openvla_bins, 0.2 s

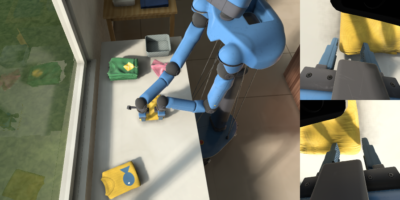R -47 114 1901, 4 42 91, 6 91 -42, 50. L 72 104 1902, -3 42 91, -6 -91 42, 50. Base. Camera 1676, -5 -56 -83

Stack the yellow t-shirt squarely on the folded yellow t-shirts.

129 136 137 128 128 128 136 128 135 138 128 128 128 137 128 128 128
